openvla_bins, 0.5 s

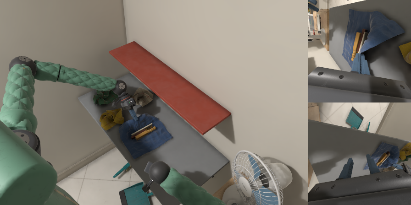R 10 330 1136, -6 26 96, -90 -43 6, 40. L -110 96 1416, 45 89 11, -43 10 90, 2. Base. Camera 1164, 0 -69 -72

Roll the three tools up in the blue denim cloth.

128 128 128 128 128 128 93 133 128 118 152 115 143 1 128 128 128
